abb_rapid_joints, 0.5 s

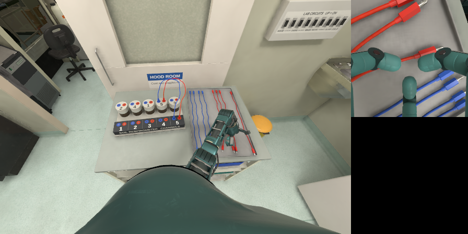R joints 41 32 66 -25 -74 -157, 405 -369 900, -27 3 -96, -38 92 13, 24, tips 0 -20 137, 17 10 136, -18 10 137. Torso joints 765. Base. Head -8 54. Camera 102 -11 1650, 58 -8 -81, -14 -99 0
MoveAbsJ [40.9,32.2,66.0,-24.8,-73.8,-157.1], vmax, fine, tool0;
g_MoveTo 24.2;
Set_thumb [0.0,-20.3,136.6];
Set_index [17.5,10.1,136.2];
Set_middle [-17.9,10.3,136.7];
Set_torso [765.2];
Set_base [0.0,0.0,0.0];
Set_head [-8.2,54.4];

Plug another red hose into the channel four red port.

MoveAbsJ [39.4,35.6,59.3,-28.4,-76.2,-157.4], vmax, fine, tool0;
g_MoveTo 24.8;
Set_index [17.5,10.4,136.3];
Set_middle [-18.2,10.1,136.8];
